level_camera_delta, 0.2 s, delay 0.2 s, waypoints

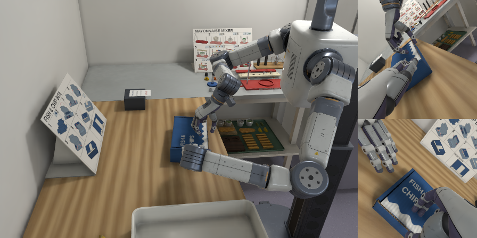R 120 693 1062, 10 99 1, -99 10 -12, 36, tips 15 21 125, 24 71 126, 6 72 125, -10 40 66, -22 39 60. L 75 727 848, 2 98 21, -7 21 -98, 30, tips 55 -104 74, 26 -143 97, 4 -154 102, -18 -145 97, -40 -123 85. Base. Camera 797, 1 51 86, 100 -1 0

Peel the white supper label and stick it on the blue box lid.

R459492583500500500489t500506499i499496499m500495499r500500500l500500500 L493495507500500500499t501500501m500501501r500501501l500500500 B500500500
